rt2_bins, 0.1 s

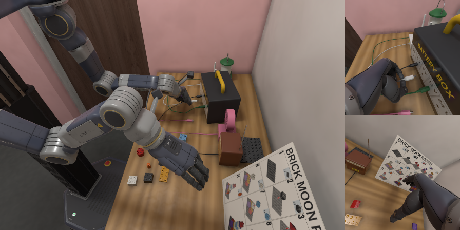R 601 -56 236, 0 0 -100, 100 0 0, 96, tips 15 -12 123, 21 106 124, 4 106 125, -13 107 122, -28 104 102. L 495 394 50, 52 8 -85, 44 -88 19, 0, tips 18 -36 106, 19 -53 108, 7 -44 66, -10 -42 59, -22 -40 53. Base. Camera 689 -281 693, -28 64 -72, 94 34 -7

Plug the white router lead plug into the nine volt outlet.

0 128 128 128 128 128 128 0 128 128 128 128 128 128 128 128 128 128 128 128 128 128 128 129 128 128 128 128 128 255 128 128 128 128 128 128 128 128 128 128 128 128 128 128 128 128 128 128
